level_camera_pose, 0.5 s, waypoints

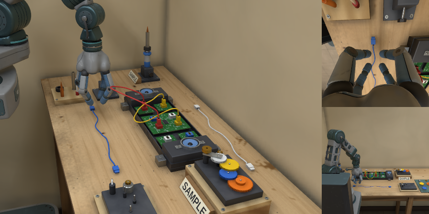R -198 516 1096, 1 100 -4, 90 -2 -44, 38, tips 0 -28 157, 28 0 157, 0 28 157, -28 0 157. Base. Camera 1359, 1 45 90, 100 -3 0
R450629524501600496590498456038t500500500i500500500m500500500r500500500 B500500500

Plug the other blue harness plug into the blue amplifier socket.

R448633526504599489590492457038t500499500
